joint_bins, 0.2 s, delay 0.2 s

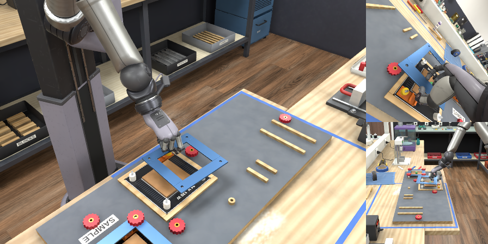R joints 156 26 -20 125 38 14 -44, 433 -331 74, -3 7 -100, 88 -48 -6, 11, tips 17 22 91, 17 55 92, 5 37 53, -8 37 47. Torso joints 778. Camera 690 -921 660, -28 74 -61, 94 35 0

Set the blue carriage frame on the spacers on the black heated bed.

131 133 123 130 123 129 127 0 128 128 128 128 128 128 128 128 128 128 128 128 128
